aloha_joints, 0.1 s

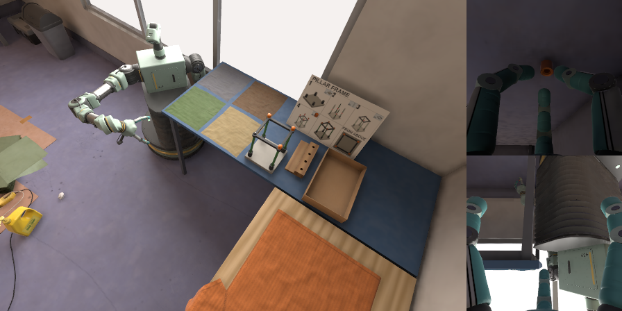R joints 99 51 -82 88 -89 122 0, 439 -215 759, -35 51 -79, -94 -17 31, 142, tips 0 -82 147, 71 41 147, -71 41 147. L joints 2 7 30 42 10 -34 -38, 272 440 35, 21 22 -95, -95 27 -15, 30, tips 0 23 146, 20 -11 147, -20 -11 147. Torso joints 6. Base. Camera 1386 -85 1875, -48 24 -85, 34 94 7
[0.027, 0.127, 0.532, 0.726, 0.183, -0.596, -0.655, 0.21, 0.000, 0.023, 0.146, 0.020, -0.011, 0.147, -0.020, -0.011, 0.147, 1.720, 0.882, -1.431, 1.544, -1.550, 2.138, -0.001, 1.00, 0.000, -0.082, 0.147, 0.071, 0.041, 0.147, -0.071, 0.041, 0.147, 0.006, 0.000, 0.000, 0.000]

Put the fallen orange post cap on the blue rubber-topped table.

[0.074, 0.164, 0.528, 0.635, 0.241, -0.637, -0.678, 0.21, 0.000, 0.023, 0.146, 0.020, -0.011, 0.146, -0.020, -0.012, 0.146, 1.720, 0.882, -1.431, 1.544, -1.550, 2.138, -0.001, 1.00, 0.000, -0.082, 0.147, 0.070, 0.040, 0.147, -0.072, 0.041, 0.147, 0.006, 0.000, 0.000, 0.000]
